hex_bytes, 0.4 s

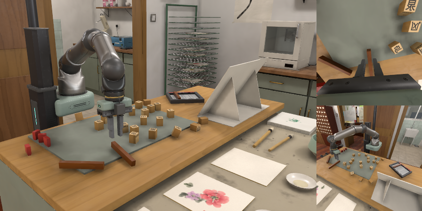R -144 392 904, 1 100 -7, 80 3 60, 22. Base. Camera 468, 0 30 95, 100 -1 0

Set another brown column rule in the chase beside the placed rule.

7F57EA81F7FF80780ACD0800800800
